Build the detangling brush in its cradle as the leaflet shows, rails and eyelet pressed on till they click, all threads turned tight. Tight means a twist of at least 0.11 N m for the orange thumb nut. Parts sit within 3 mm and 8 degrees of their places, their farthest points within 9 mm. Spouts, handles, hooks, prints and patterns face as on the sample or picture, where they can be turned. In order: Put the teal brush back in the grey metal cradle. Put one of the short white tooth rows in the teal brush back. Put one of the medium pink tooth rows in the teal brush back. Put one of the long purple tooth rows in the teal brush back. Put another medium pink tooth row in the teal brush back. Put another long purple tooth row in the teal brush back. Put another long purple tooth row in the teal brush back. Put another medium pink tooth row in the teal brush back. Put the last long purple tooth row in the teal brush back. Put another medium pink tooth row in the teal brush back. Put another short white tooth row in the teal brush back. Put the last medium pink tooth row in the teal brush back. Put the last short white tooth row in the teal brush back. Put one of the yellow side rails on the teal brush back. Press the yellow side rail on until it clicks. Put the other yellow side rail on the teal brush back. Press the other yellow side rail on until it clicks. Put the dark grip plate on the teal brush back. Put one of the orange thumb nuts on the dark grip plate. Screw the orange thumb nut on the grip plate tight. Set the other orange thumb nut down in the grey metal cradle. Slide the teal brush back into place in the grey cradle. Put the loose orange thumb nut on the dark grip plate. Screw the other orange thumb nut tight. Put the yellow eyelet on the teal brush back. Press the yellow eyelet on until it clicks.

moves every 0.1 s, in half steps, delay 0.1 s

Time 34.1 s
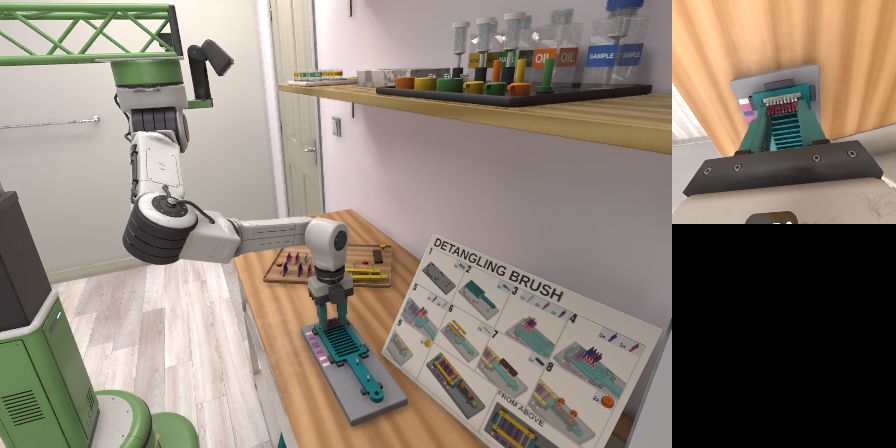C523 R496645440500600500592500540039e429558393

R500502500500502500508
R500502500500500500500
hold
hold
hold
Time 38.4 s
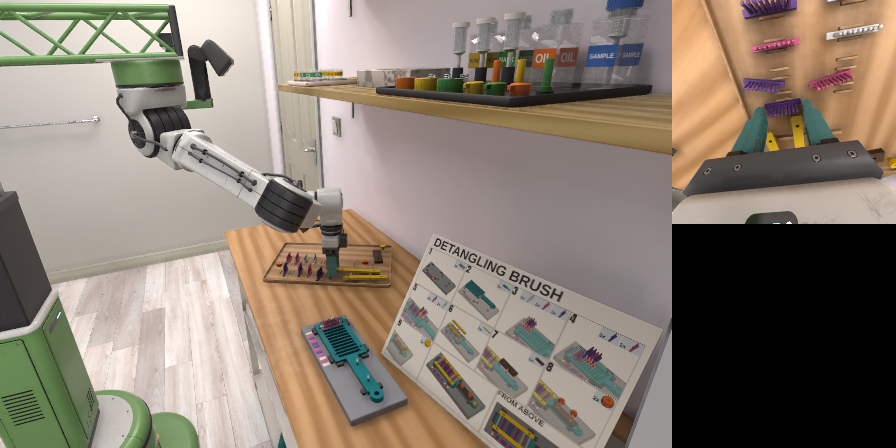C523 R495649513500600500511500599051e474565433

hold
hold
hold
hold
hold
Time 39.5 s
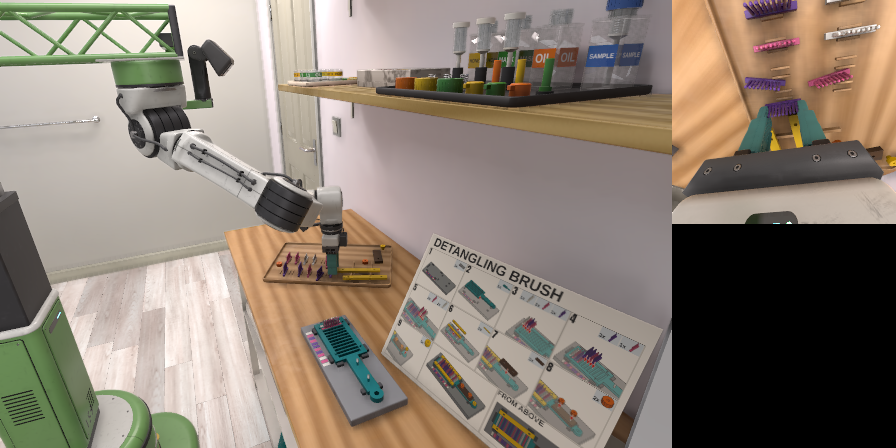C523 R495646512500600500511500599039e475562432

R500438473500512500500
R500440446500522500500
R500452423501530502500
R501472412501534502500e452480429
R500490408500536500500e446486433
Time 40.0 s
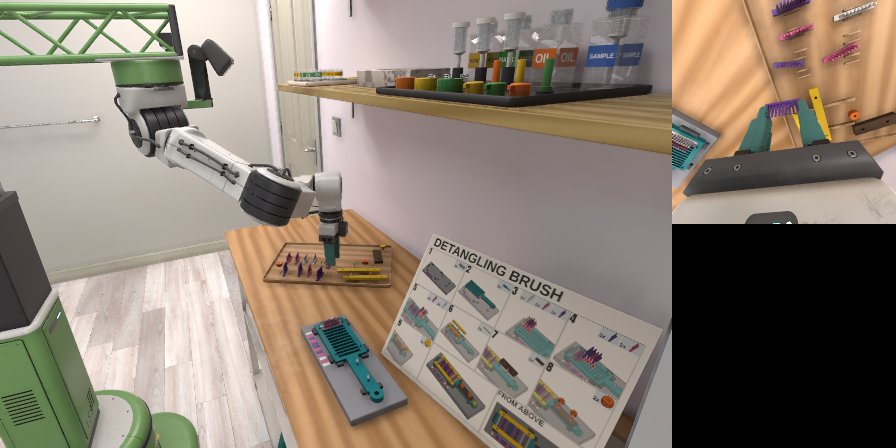C523 R496634500500600501529499596039e470556422

R501500408498538501500e441494436
R501500408498538501500e440492441
R501500408500538500500
R501500406500536500500
R501500406500536500500
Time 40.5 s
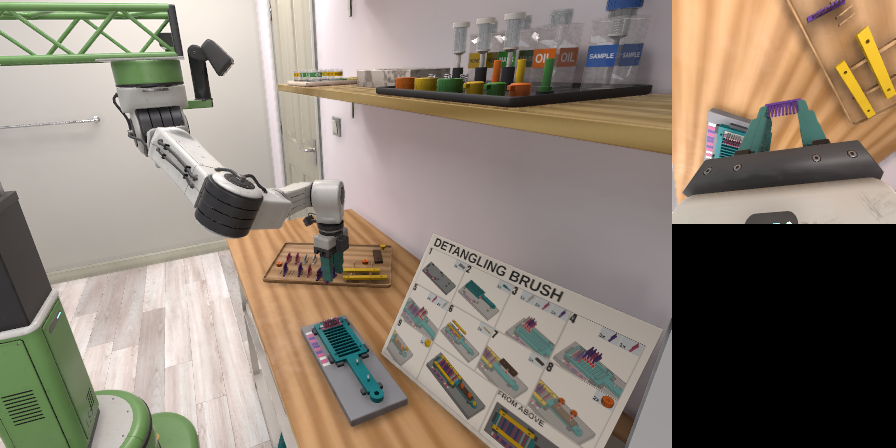C523 R496633473500600500561500579039e451554403

R501500408498536501500e439490458
R501500408498538501500e441490463
R502498410500538500500e442490467
R501498412500536500500e443492471
R500500416500532500500e449492476
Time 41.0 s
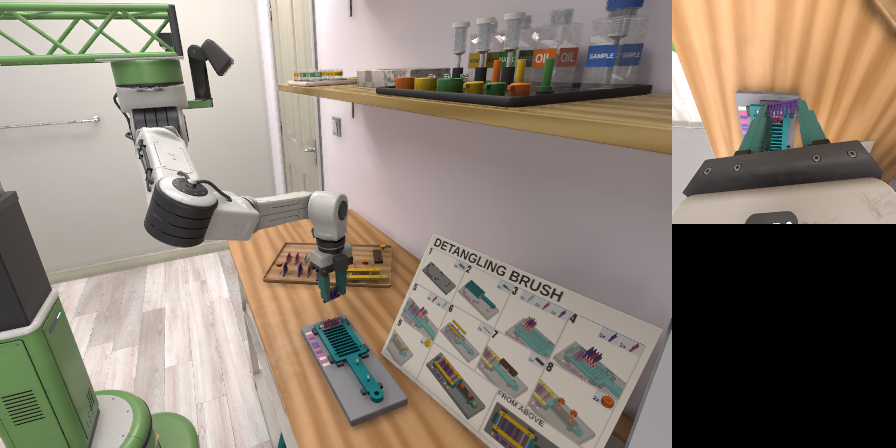C523 R497633449500600500584500554039e435552393

R500506431500528500500
R500516446498522501500
R501528468498512501500
R500536485499506498500
R501530496
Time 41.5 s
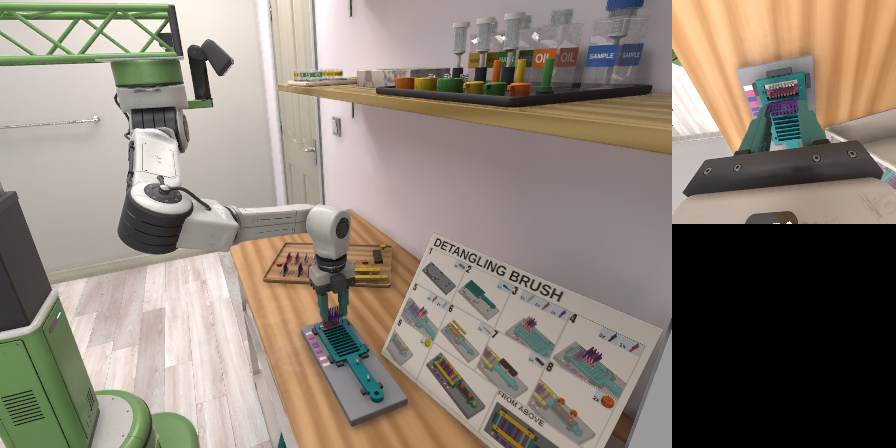C523 R497639437500600500592500540039e429554391

R499520498
R500510500
hold
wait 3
R500502500
R501506502501500502500
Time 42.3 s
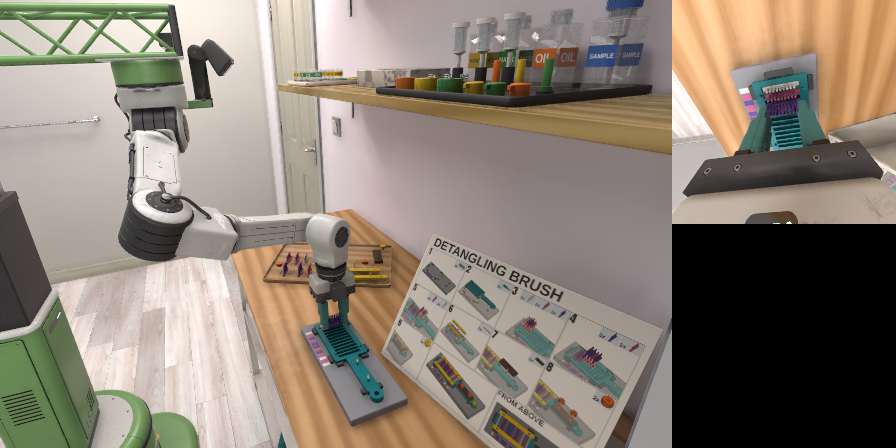C523 R497642437500600500592500539039e428556392

R501512502
R500516500
R498514501
R498510501
R500506500
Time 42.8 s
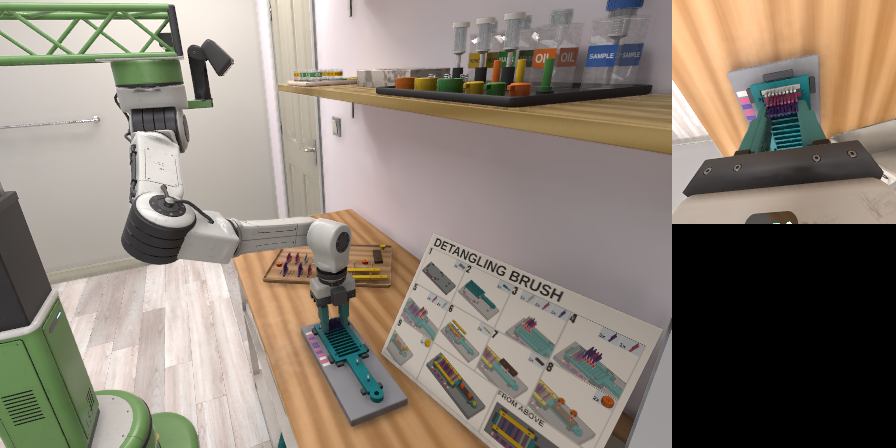C523 R497645437500600500592500539039e429558392

hold
hold
R500500500500500500510
R500500500500500500508
hold
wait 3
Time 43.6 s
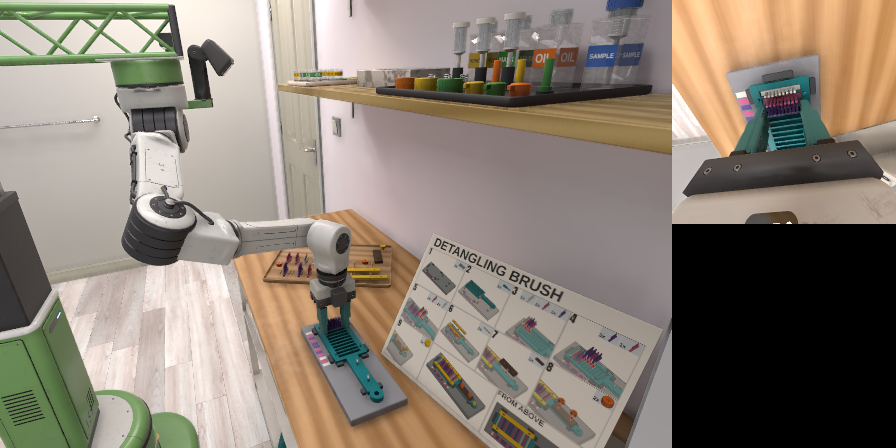C523 R497645437500600500592500539048e429558393

R500492500
R500478500e503482495
R498464507500498500500e505476494
R496456520500492500500e507472494
R489462541500484500500e515478500
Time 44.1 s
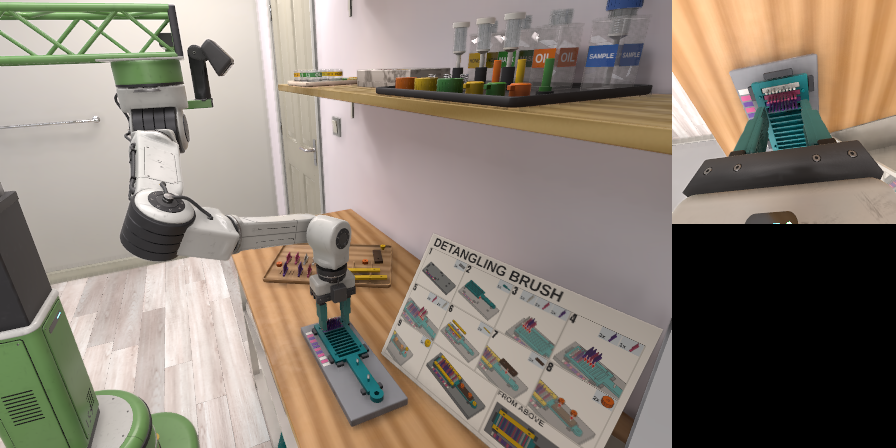C523 R497640438500600500591500540047e429554391

R482478566500474500500e525492507
R479492584500466500504e536502514
R479498590500464500500e544508520
R478500592500464500500e549508525
R478500592500464500500
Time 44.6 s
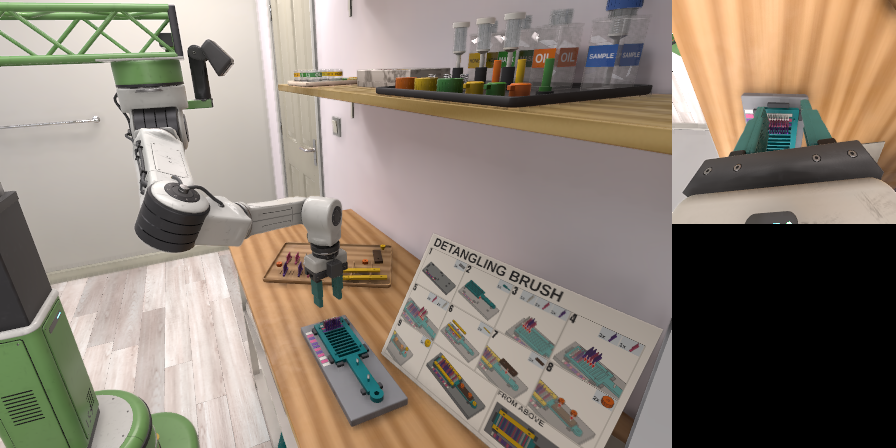C523 R492636457500600500578500563047e439554395

R478500592500462500500
R478500592500462500500
R478500592500464500500e561510544
R478500592500464500500e562508548
R478500592501464502500e562512552
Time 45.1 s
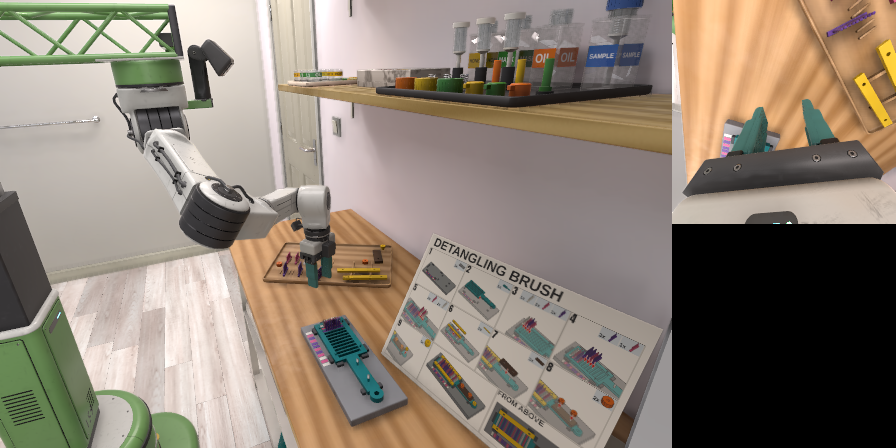C523 R486636481500600499553500585051e454557406

R478500592501464502500e562514559
R478498592502462499500e561510565
R478498592502462499500
R478504586500466500500
R483512574500472500500
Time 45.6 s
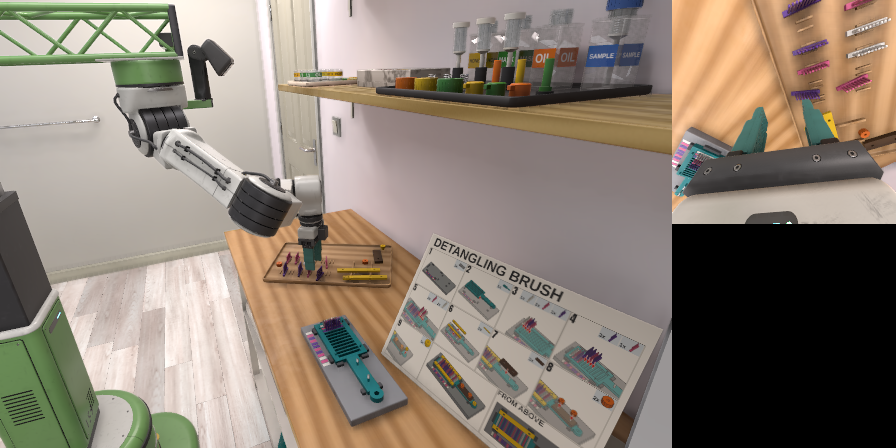C523 R481636503500600500525500597051e467560420

R486522557500478500500
R491532538500484500500
R494534523502490499500
R498526509e501510510
R501514502
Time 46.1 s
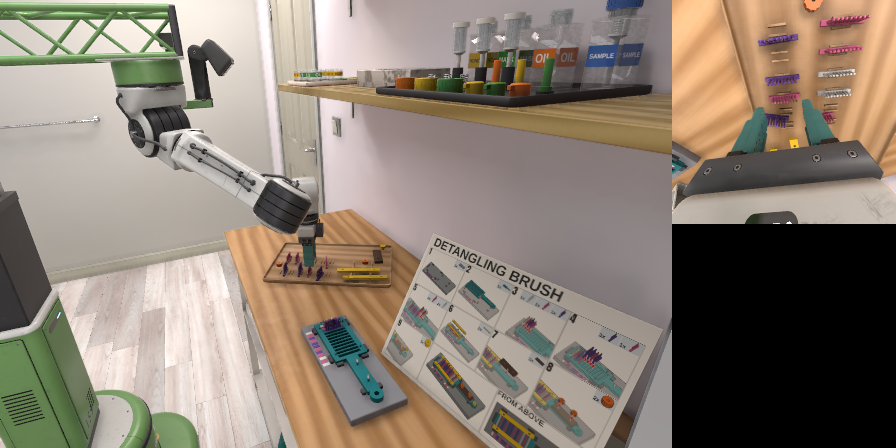C523 R477643516500600500506500600051e473566433

hold
hold
hold
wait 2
R501500498498506501500
R503502497498510501500
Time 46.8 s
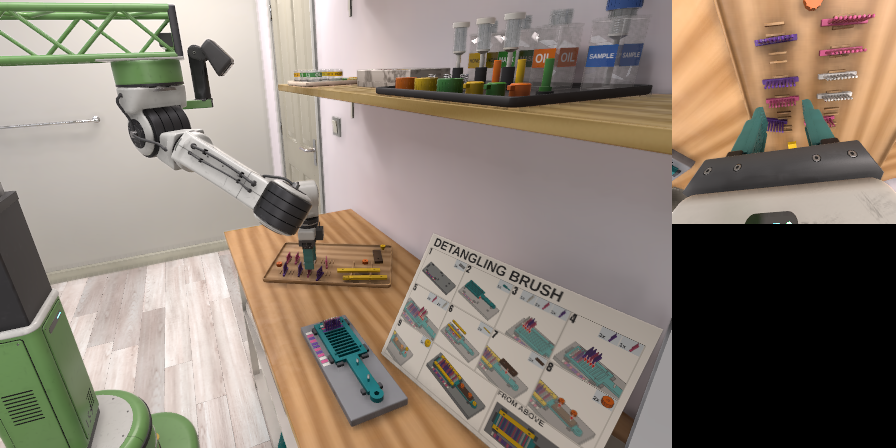C523 R477644516500600500506500600051e473566433

R501508498500510500500
R499516498500508500500
R500522500
R502522499
R500514500
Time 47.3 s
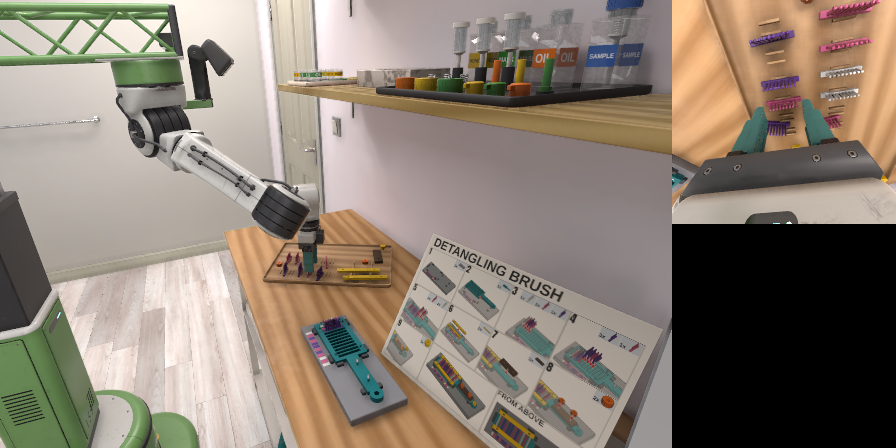C523 R478648516500600499513501599051e472569433

hold
hold
R500500500500500500485
hold
hold
hold
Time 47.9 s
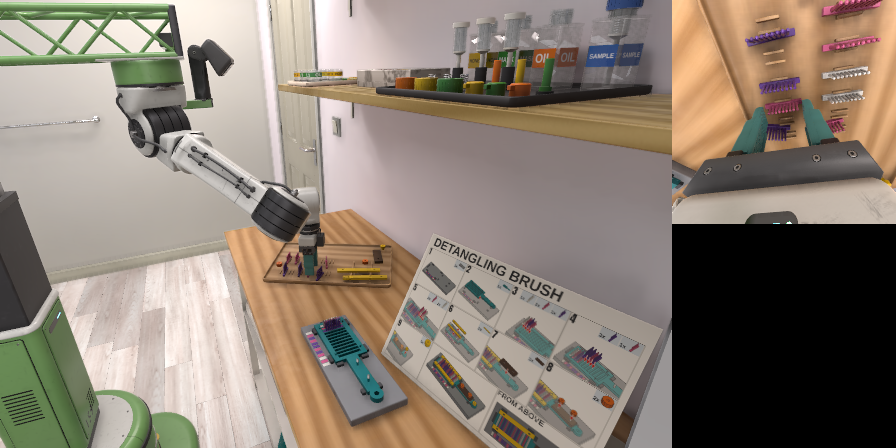C523 R478649516500600499513501599044e472569433

R500498500
R500498500502500499494
hold
R500500500500500500500
R500498500
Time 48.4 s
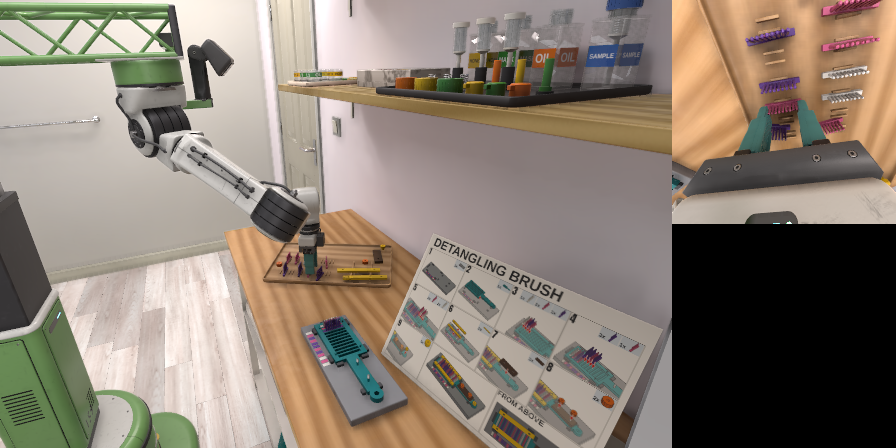C523 R478649516500600500513500599039e472569433

R500484500
R499468498
R504448484500506500500e504466480
R509436466500512500500
R515438437500522500500
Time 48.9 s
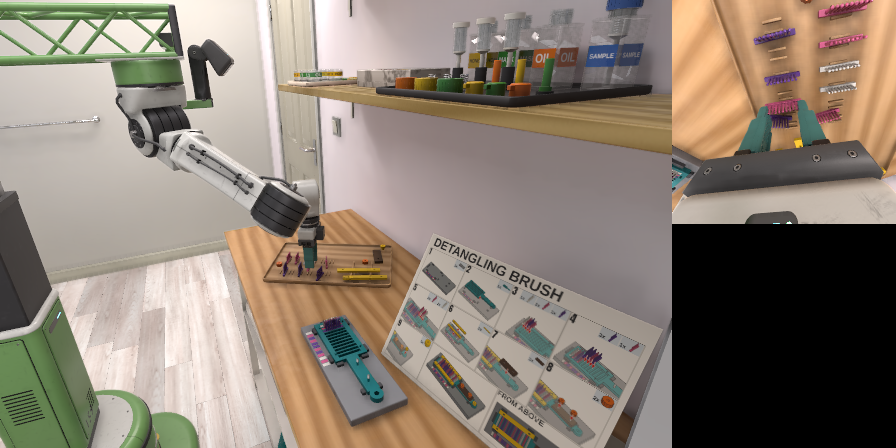C523 R479639513500600500517500599039e472563429

R520454415500532500500
R524476399500538500500
R523492395499538502500e435480421
R525500394498538501500e435478430
R527500394500538500500e432476435
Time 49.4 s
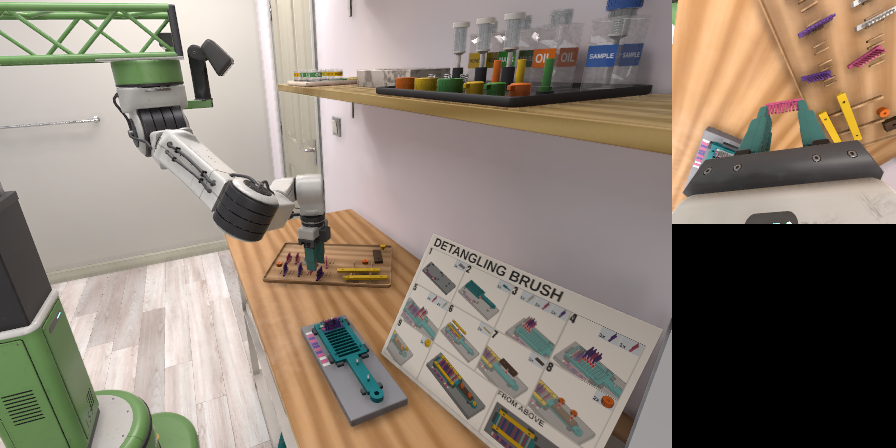C523 R485633488500600500547500588039e457557408

R525500394500538500500
R524500393498538501500
R525500394498538501500
R527500394500540500500e438484462
R527498394499540498500
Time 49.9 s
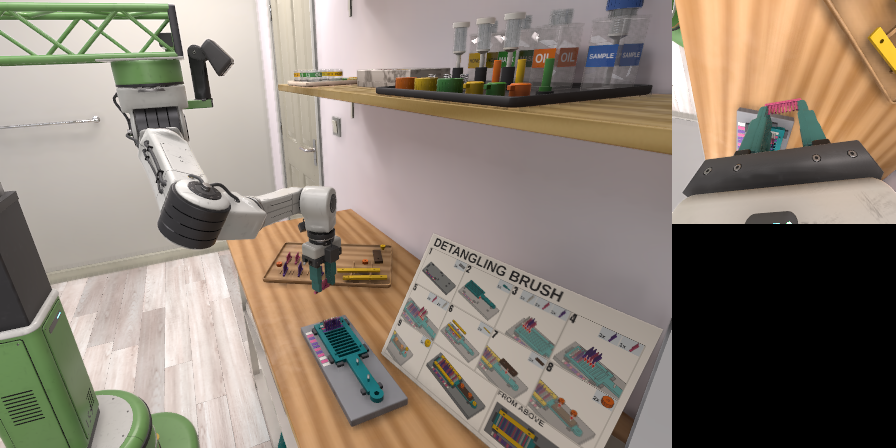C523 R492634460499600500575500566039e439553395

R525500394499538498500
R522500406500534500500
R520500419500528500500e471488486
R516504441498522501500e483494493
R511512459500516500500e489504497
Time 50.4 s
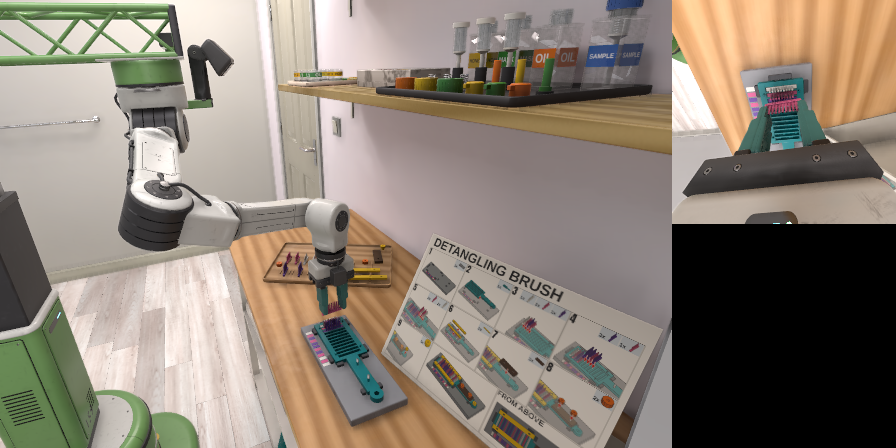C523 R497634437500600500591500543039e429551391

R504526480
R502536491
R500532500
R500522500
R500510500
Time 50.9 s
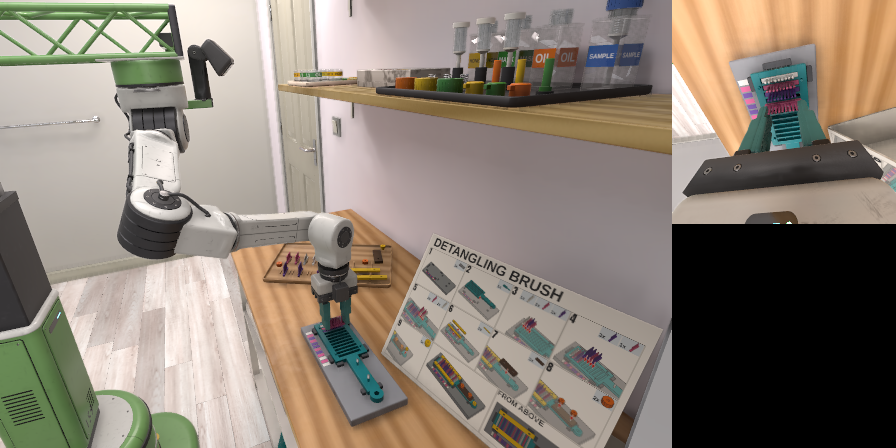C523 R498641434500600500592500539039e428556391

hold
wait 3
R499502502
R499506502
R499512502
R500516500
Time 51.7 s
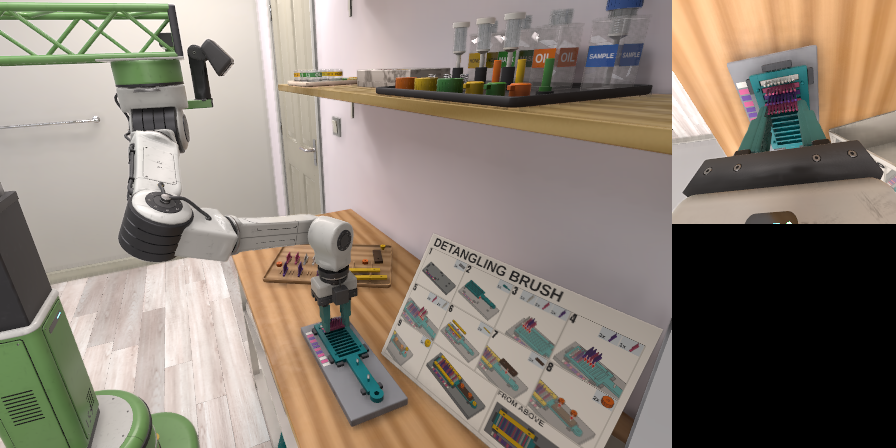C523 R498643435500600500592500539039e428557392

R500516500
R501510502
hold
R500500500
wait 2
R498500501500502500510
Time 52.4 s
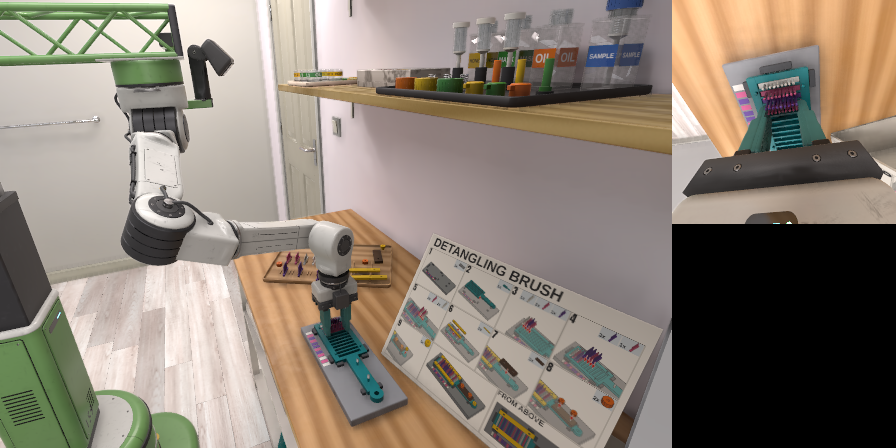C523 R498645435500600500592500540039e429558392

R498500501500502500508
hold
hold
hold
R500500500
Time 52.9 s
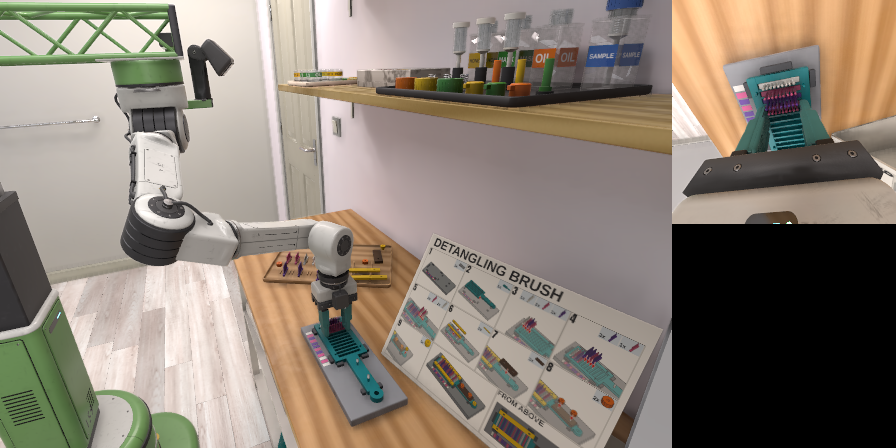C523 R498645435500600500592500539047e428559392

R500492500
R500476500
R500462508498496499500e504472493
R497456524500492500500
R492462550500484500504
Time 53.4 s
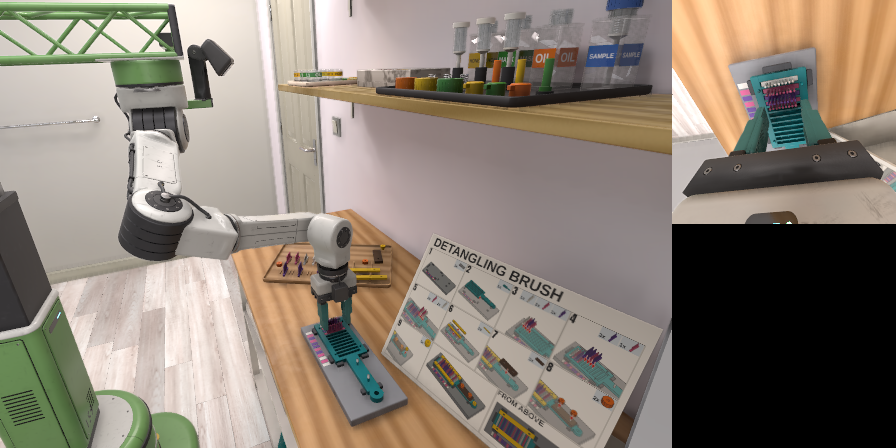C523 R497639437500600500591500541047e429554391

R488480579500476500500
R484494601500470500500e548506521
R483500611500466500500e559510528
R482500614500464500500e565512535
R482500614500464500500e567516543
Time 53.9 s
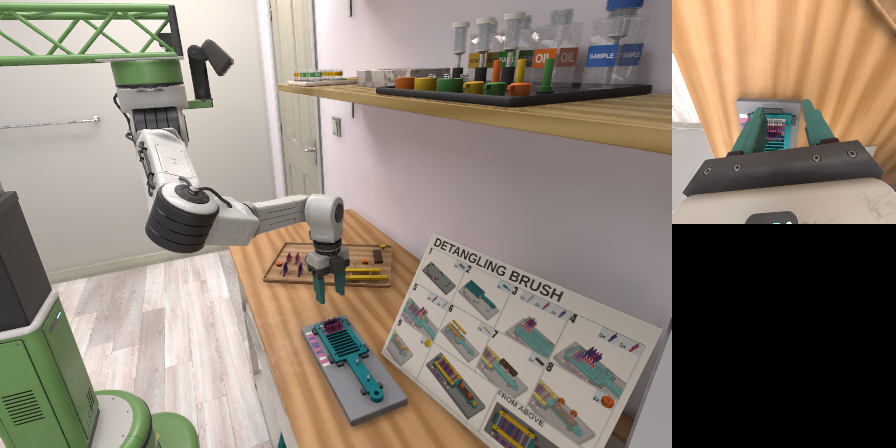C523 R494636462500600500577500564051e442556397

R482500614500464500500e571516550
R482500614500466500500e574516557
R484500613501466502500
R484498613501464502500
R484500605502466499500
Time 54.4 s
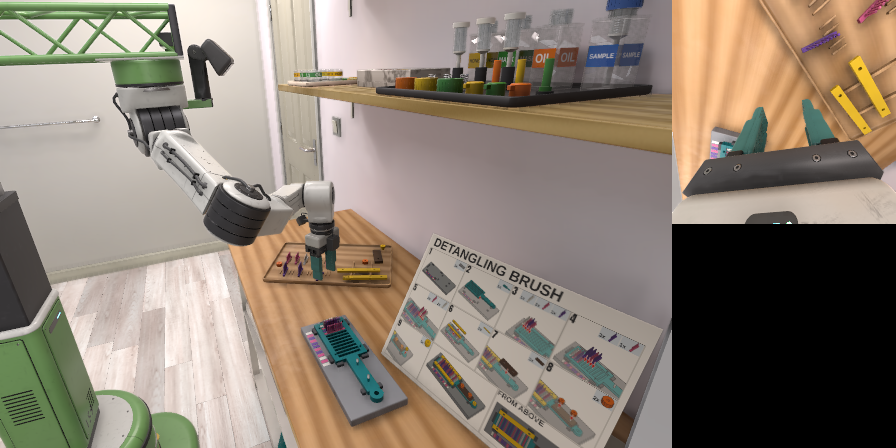C523 R489636492500600499552501585051e461560413

R486504592502472499500e556512567
R490514570500480500500
R494526548500486500500
R494530529500490500500
R498524513
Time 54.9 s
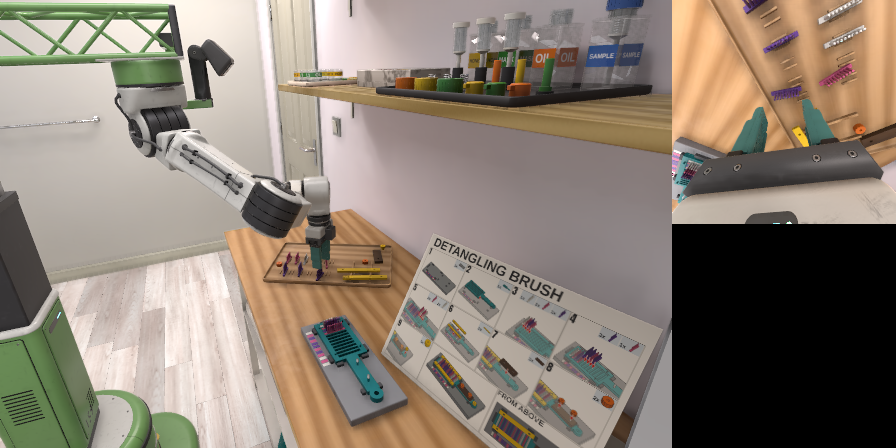C523 R486640508500600499537501593051e469563425

R501516504
hold
hold
hold
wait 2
R499504498
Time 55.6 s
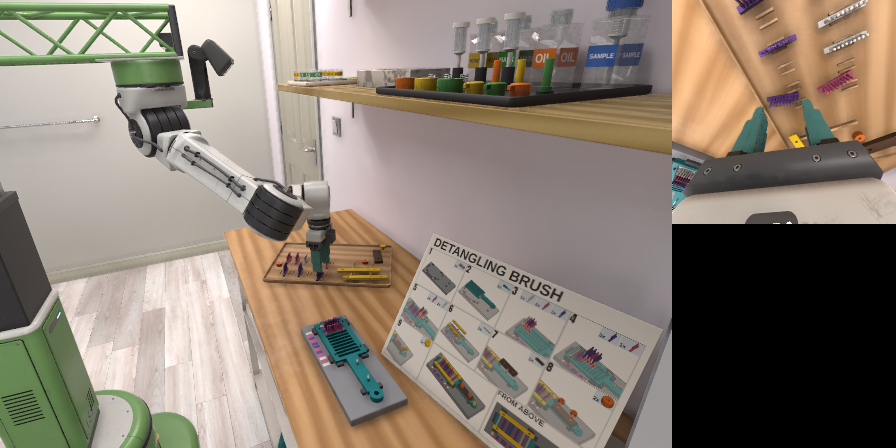C523 R486643509500600500536500593051e470566427

R499512498
R500522500
R500528500
R500524500
R500516500
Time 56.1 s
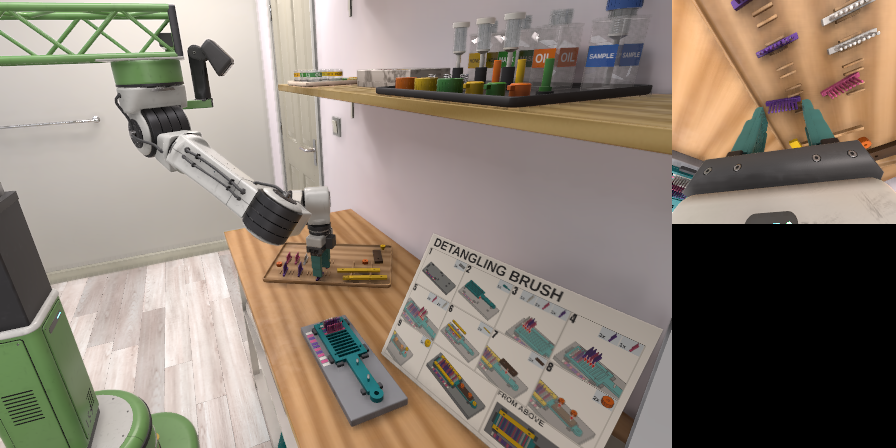C523 R486648509500600499536501593051e469569428

R500508500
R500502500502500499500
hold
R498498501500500500485
hold
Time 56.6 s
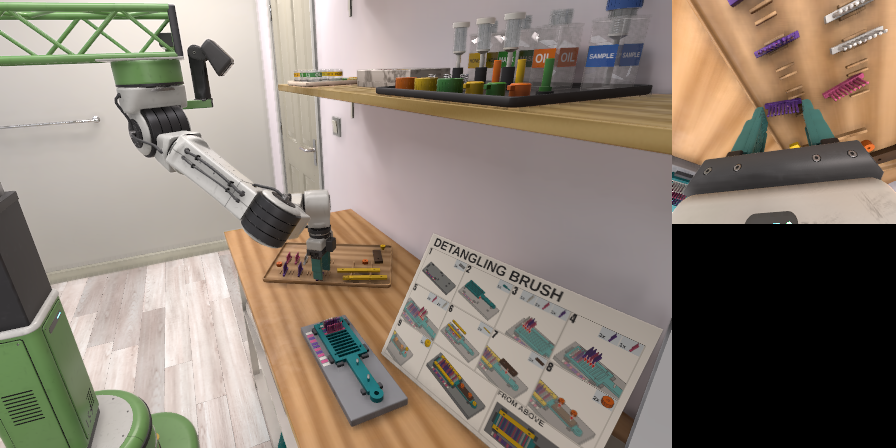C523 R486649509500600500536500593051e468569428

R500500500
hold
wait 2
R500498500500500500494
hold
R500496500
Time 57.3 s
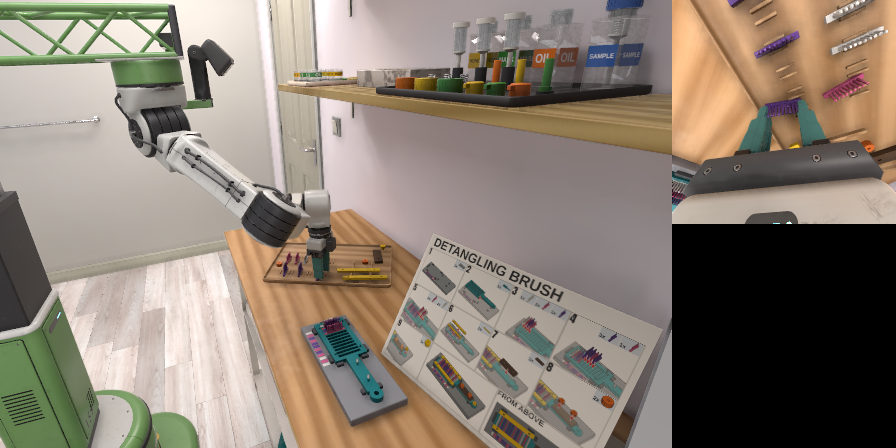C523 R486649509500600500536500593039e468569428

R500486500e505486496
R499470498
R502450485500504500500
R505436467500510500500
R509438439500518500500
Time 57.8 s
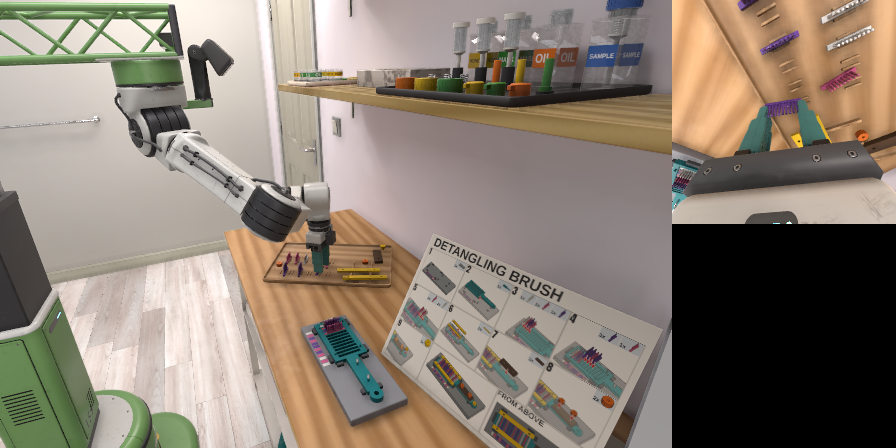C523 R487642507500600500538500593039e469566426

R514454414500526500500e458460429
R517476397500530500500e442468424
R517490390500532500500e432476426
R517498389500534500500e428484434
R516500387498534501500e428486442
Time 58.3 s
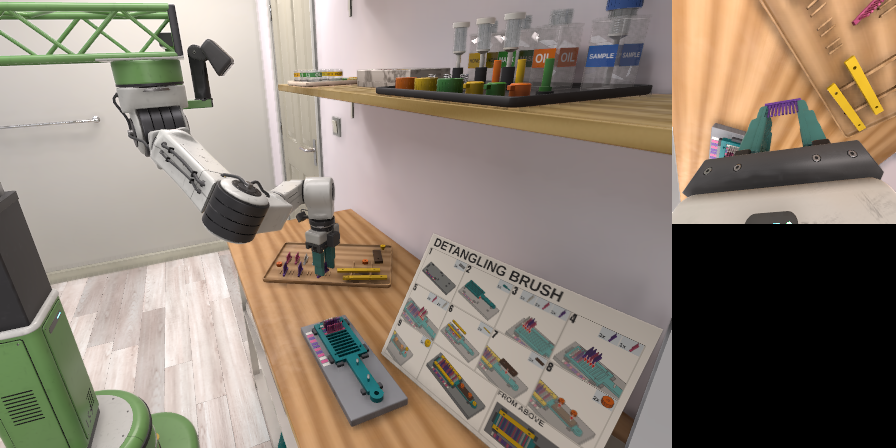C523 R491633483500600501559499580039e457557408

R516500387498534501500e431484450
R517500389500534500500e432482456
R519500388500534500500e436484461
R517500390500532500500e440488468
R517498397500530500500e451486475
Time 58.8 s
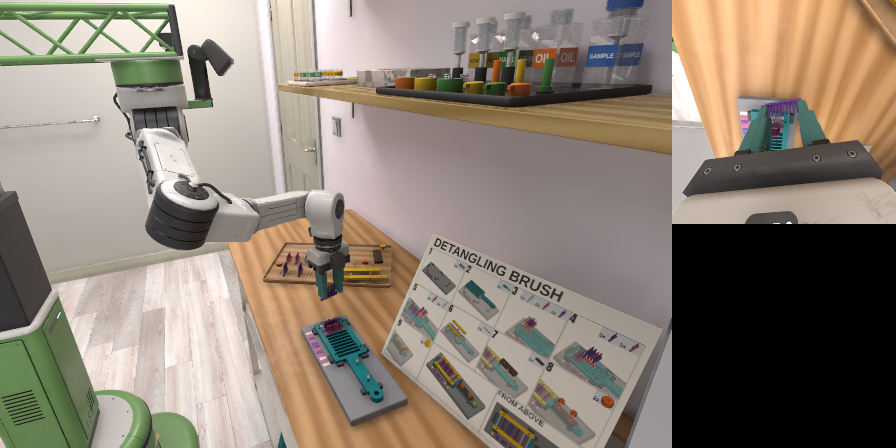C523 R495634453500600500581500558039e438553395

R515500406498528501500
R512506423498524501500
R508514443500518500500
R505526467499510498500
R502534485
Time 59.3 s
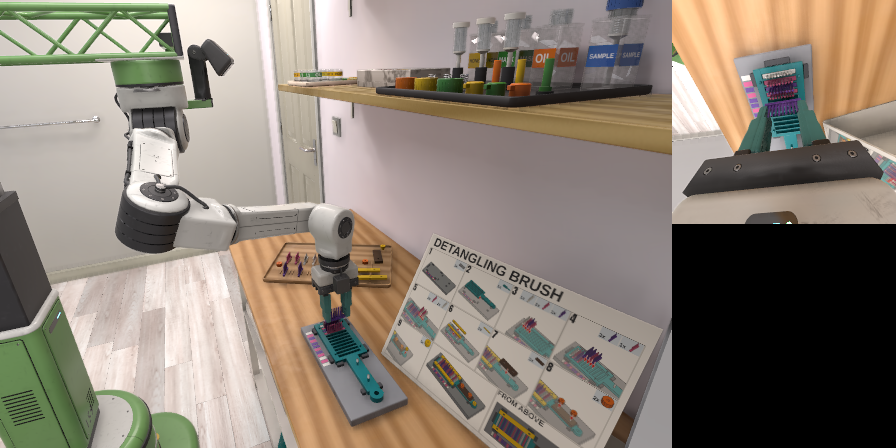C523 R499636433500600500592500540039e428553391

R501532496500502500500
R499522498
R500510500500500500500
hold
hold
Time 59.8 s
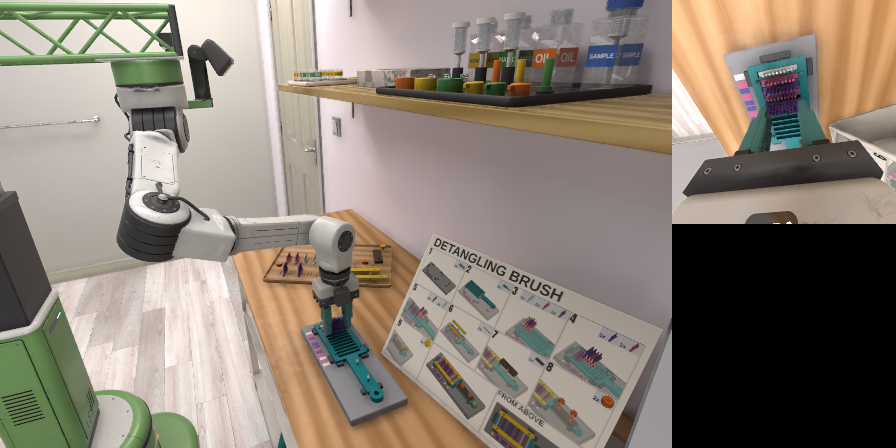C523 R499641432500600500592500539039e428556391

hold
R500500500
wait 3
R500502500
R500506500e504496501
R501512502
R500516500
R498514501
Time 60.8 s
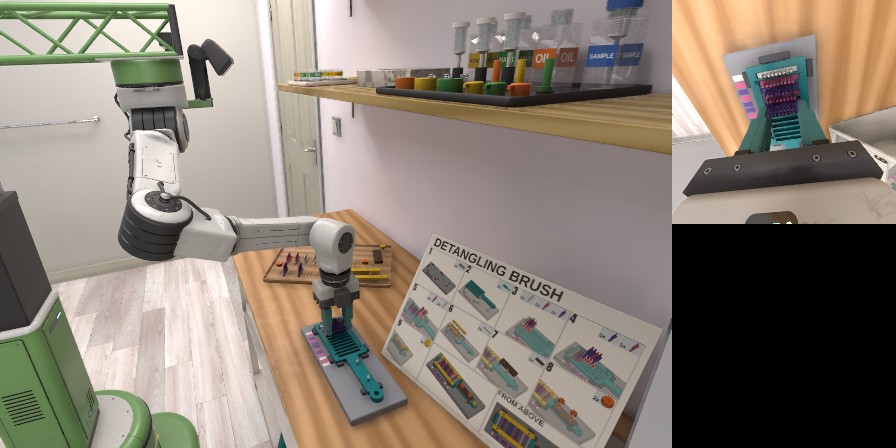C523 R499643432500600500592500539039e428557392

R498510501
hold
R500502500
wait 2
R500500500500500500510
R500500500500500500508
hold
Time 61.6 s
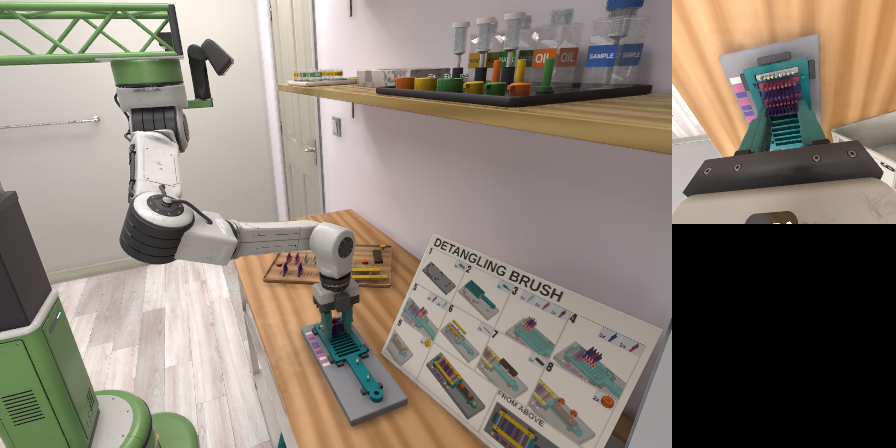C523 R499645432500600500592500539039e428558392

hold
hold
hold
R500492500
R500476500
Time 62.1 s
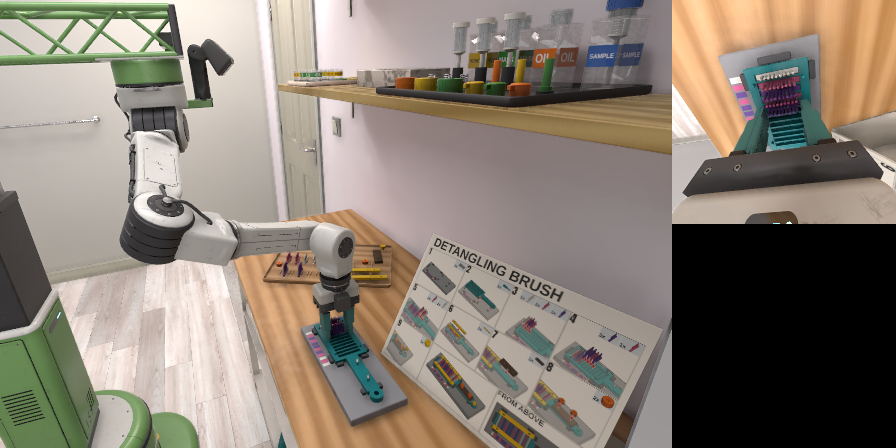C523 R499645432500600500592500539047e428557392

R497462509500496500500
R490456524500492500500
R484462551500482500504
R476480578500472500500e525490505
R467494600500466500500e535500512
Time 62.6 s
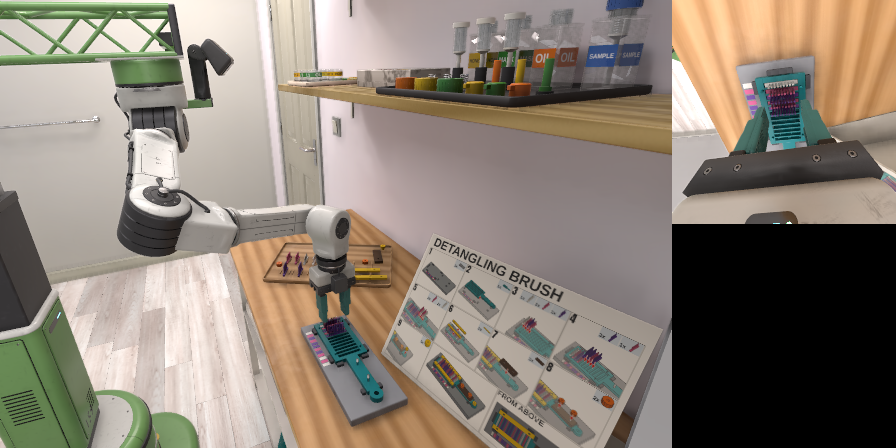C523 R496636440500600500588500547047e429554391

R464500609500464500500e544510520
R462500612500462500500e550514527
R462500612500462500500e556518533
R462500612500462500500e562520540
R462500612500462500500e568520546
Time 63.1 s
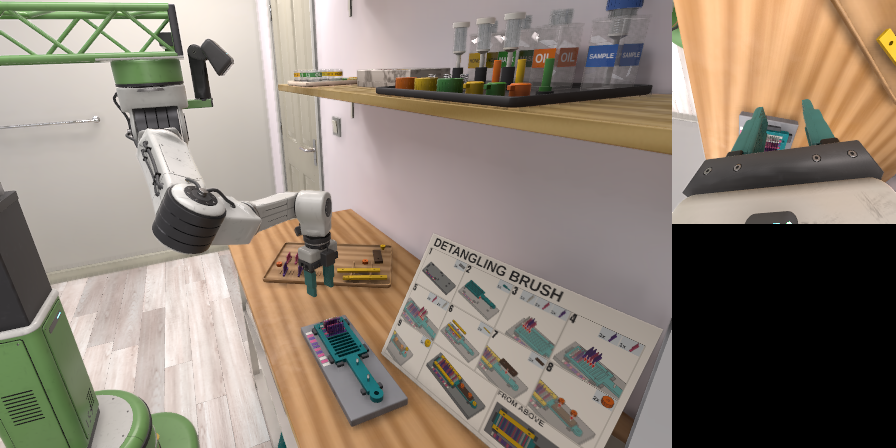C523 R487636468500600500568500574051e440556397

R462500612501462502500
R464500611501462502500
R464500611500462500500
R464498611502462499500e572520581
R467500604502464499500e567516582
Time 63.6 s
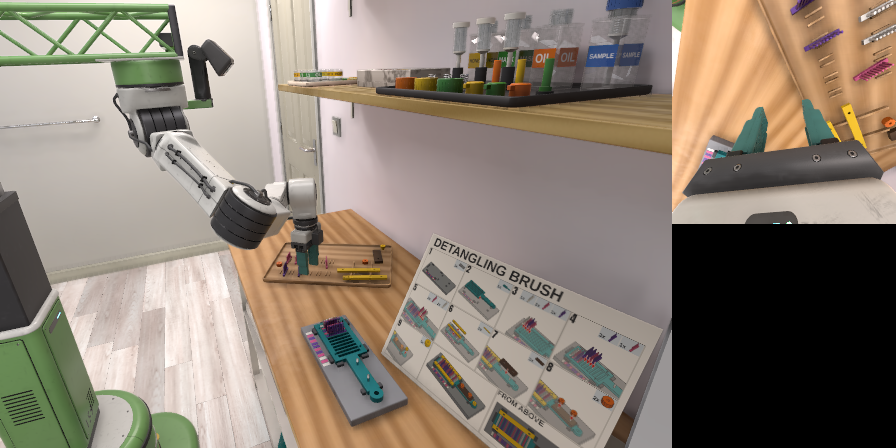C523 R476636500500600500535500594051e462563416

R469504591500468500500e557516577
R475514570500476500500
R483524549500484500500
R490530530500490500500
R496526514
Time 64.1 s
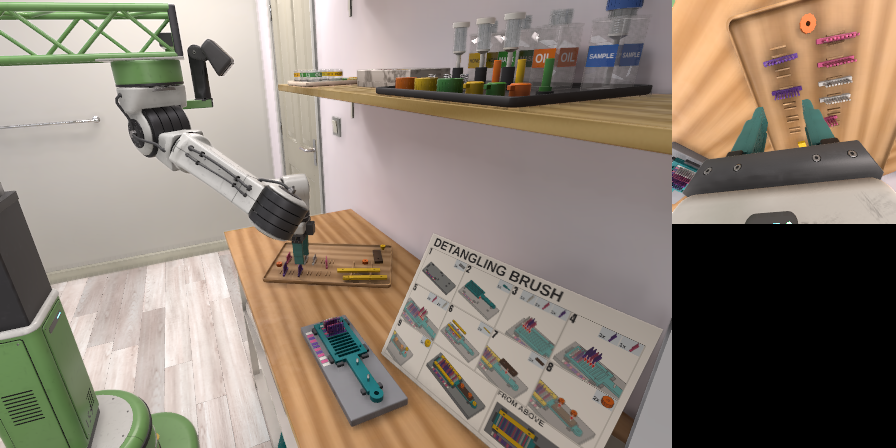C523 R471641517500600499516501599051e472568432

R499516502
hold
hold
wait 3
R500506500
R500512500
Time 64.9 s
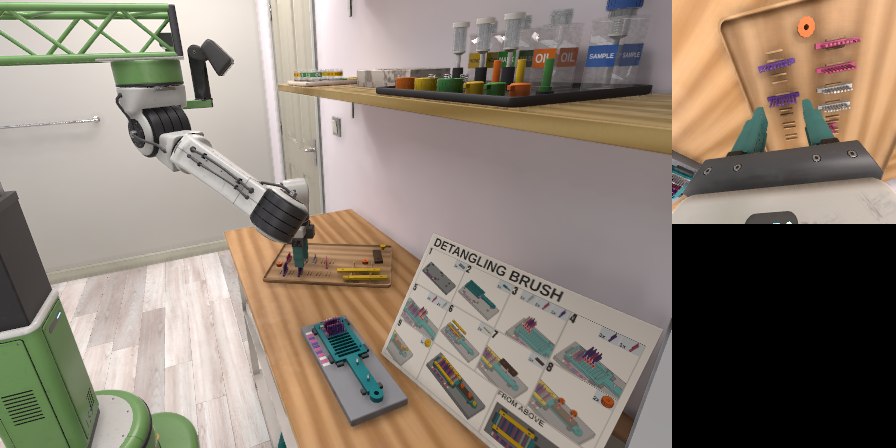C523 R470643517500600500515500599051e471570433

R500522500
R500528500
R500526500
R500516500502500501500
R500508500
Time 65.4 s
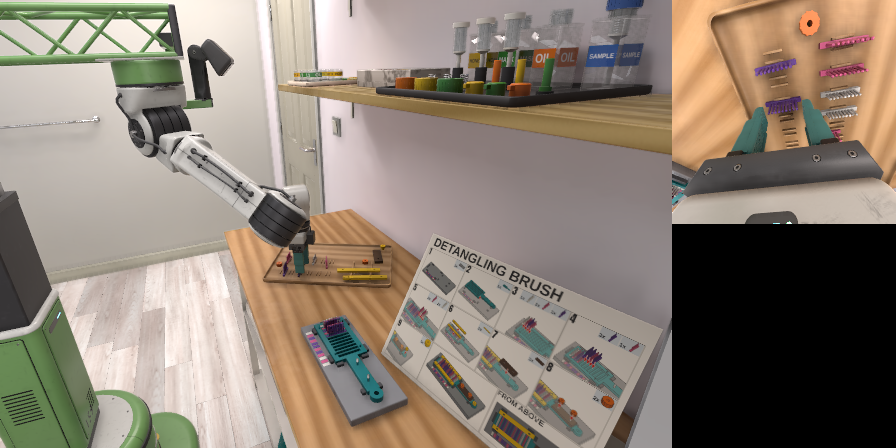C523 R471649517500600500515500599051e470573433

hold
hold
R499498498499500498485
hold
hold
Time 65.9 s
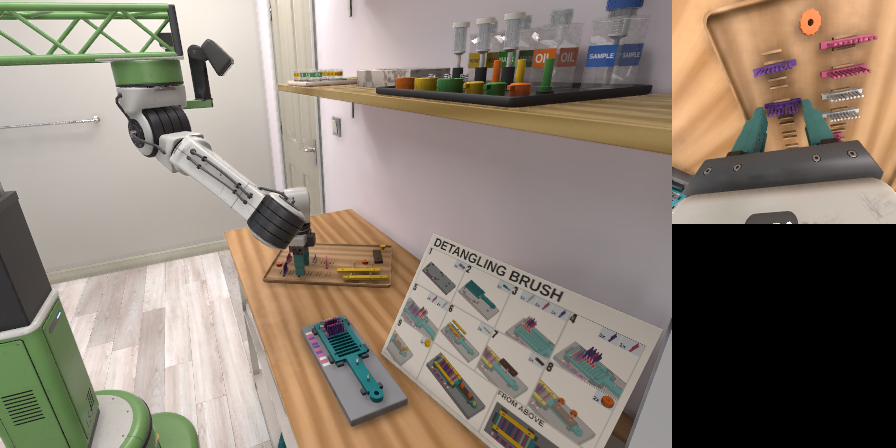C523 R470649517500600500515500599051e469573433

hold
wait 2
R500500500500500500494
hold
R500498500
R500486500
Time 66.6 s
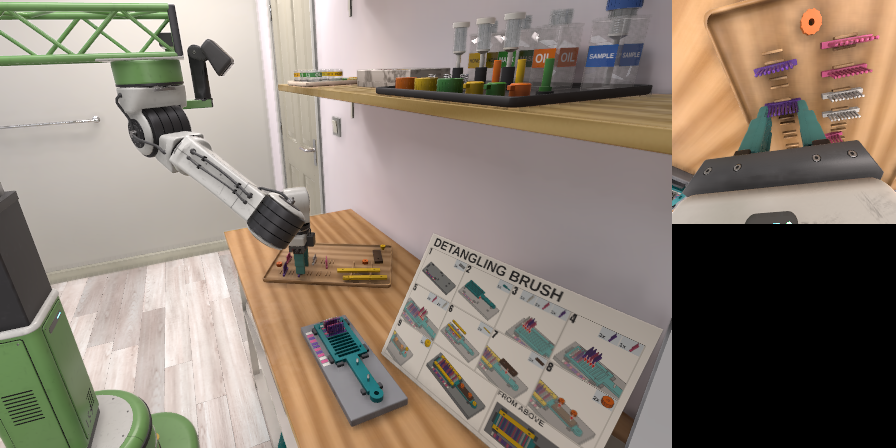C523 R471649517500600500515500599039e469573433

R502470499e510480497
R508450491500504500500e511468488
R516438478501508502500
R532440453501518502500
R546452430498526501500
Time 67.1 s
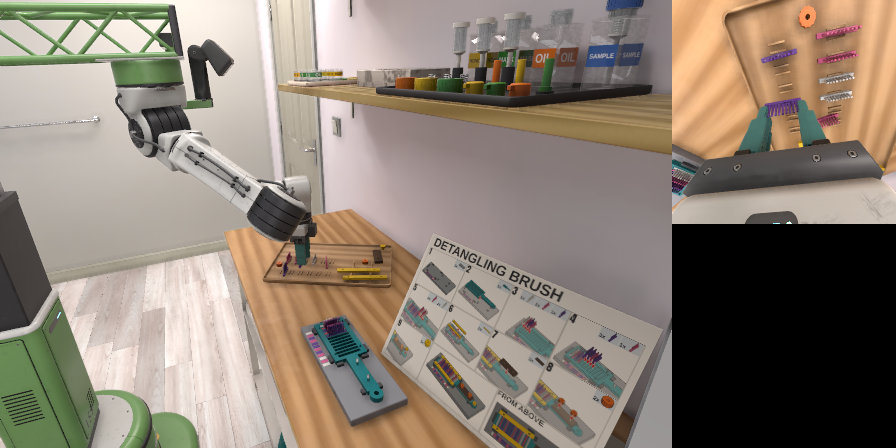C523 R473638514500600501519499598039e471567430

R549472412498532501500e459466427
R548488404500534500500e448470426
R543498399500534500500e441476428
R538500397500534500500e436482434
R533500394500534500500e434484440
